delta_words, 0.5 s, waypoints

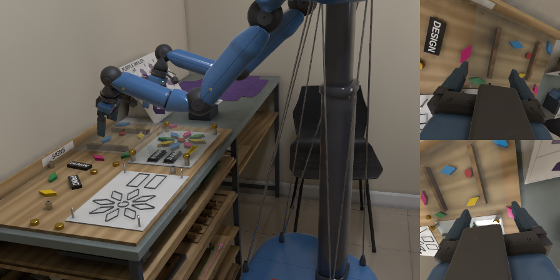R -281 581 2033, -31 95 -11, 35 22 91, 94. L -419 579 1770, -24 90 35, 30 -27 91, 94. Base. Camera 1533, -2 35 94, 100 5 0

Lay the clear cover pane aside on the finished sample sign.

R down 16 L down 15 B500500500
